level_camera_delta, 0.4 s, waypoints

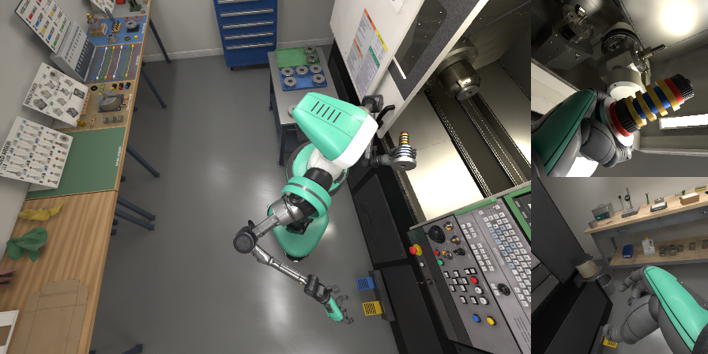R 345 1122 -106, 82 57 5, 7 -1 -100, 40, tips 15 9 124, 15 85 125, 6 43 74, -10 40 66, -21 39 59. L 693 965 608, 10 -100 -1, -94 -10 31, 52, tips 14 -17 123, 20 -87 125, 4 -82 125, -12 -86 121, -28 -90 108. Base. Camera 1361, -2 90 43, 100 2 0

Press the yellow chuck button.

R497501497500500500499t500500500m500500500r500499499l500500500 L497492497499500500485t503472494i500515500m500501500r500502500l500503501 B502529528
